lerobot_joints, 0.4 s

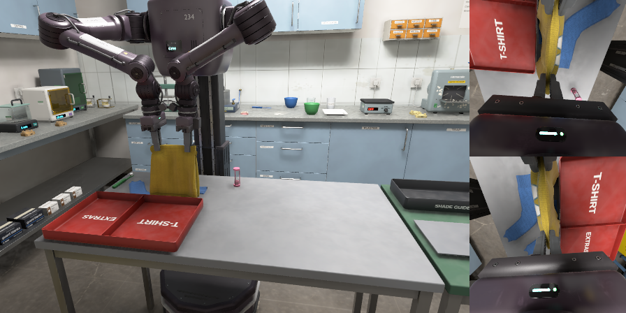R joints 87 25 -120 127 -62 -21 92, 266 -71 207, -1 6 -100, 100 7 -1, 7. L joints 86 19 -119 125 -63 -21 105, 259 45 207, 0 -6 -100, -100 -7 1, 8. Torso joints 930. Base. Camera 1191 463 509, -92 -24 -32, -25 97 -2
{"right_j1.pos": 86.8, "right_j2.pos": 25.1, "right_j3.pos": -120.3, "right_j4.pos": 126.5, "right_j5.pos": -61.9, "right_j6.pos": -20.7, "right_j7.pos": 92.5, "right_grip.pos": 6, "left_j1.pos": 85.8, "left_j2.pos": 19.3, "left_j3.pos": -118.9, "left_j4.pos": 124.8, "left_j5.pos": -63.1, "left_j6.pos": -20.8, "left_j7.pos": 105.2, "left_grip.pos": 7, "t1.pos": 929.8, "forward.pos": 0.0, "left.pos": 0.0, "turn_left.pos": 0.0}

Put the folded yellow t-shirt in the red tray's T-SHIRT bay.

{"right_j1.pos": 87.5, "right_j2.pos": 25.3, "right_j3.pos": -120.9, "right_j4.pos": 121.2, "right_j5.pos": -59.6, "right_j6.pos": -17.5, "right_j7.pos": 87.1, "right_grip.pos": 5, "left_j1.pos": 86.0, "left_j2.pos": 21.1, "left_j3.pos": -119.0, "left_j4.pos": 120.3, "left_j5.pos": -61.3, "left_j6.pos": -18.4, "left_j7.pos": 99.0, "left_grip.pos": 5, "t1.pos": 931.0, "forward.pos": 0.0, "left.pos": 0.0, "turn_left.pos": 0.0}
